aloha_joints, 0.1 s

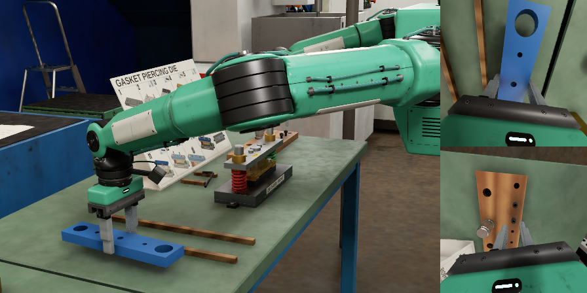R joints 96 62 -109 93 -88 76 -75, 598 -432 77, 0 0 -100, -97 -26 0, 26. L joints 95 64 -113 88 -87 71 17, 597 488 42, 0 0 -100, 10 100 0, 58. Torso joints 654. Base. Camera -46 1349 513, 42 -87 -26, -90 -43 -3
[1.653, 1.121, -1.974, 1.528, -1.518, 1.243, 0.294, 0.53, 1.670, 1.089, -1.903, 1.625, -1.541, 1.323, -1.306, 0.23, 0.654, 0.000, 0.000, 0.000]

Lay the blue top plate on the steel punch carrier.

[1.716, 1.110, -1.975, 1.629, -1.519, 1.290, 0.287, 0.43, 1.668, 1.088, -1.904, 1.624, -1.542, 1.320, -1.306, 0.23, 0.655, 0.000, 0.000, 0.000]
